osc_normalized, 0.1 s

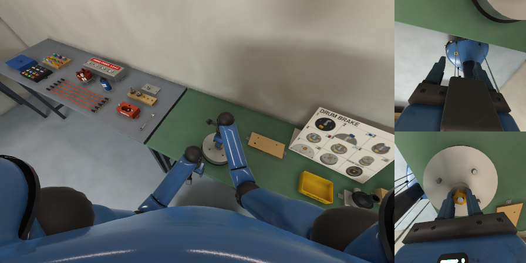R 507 -97 986, 0 0 -100, 89 -45 0, 29. L 343 35 955, 0 0 -100, -36 -93 0, 68. Base. Camera 98 5 1747, 53 3 -85, 6 -100 0

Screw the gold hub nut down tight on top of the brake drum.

[0.002, -0.001, 0.000, 0.000, 0.001, -0.298, 0.10, 0.000, 0.000, 0.000, 0.000, 0.000, 0.000, -0.44, 0.000, 0.000, 0.000]
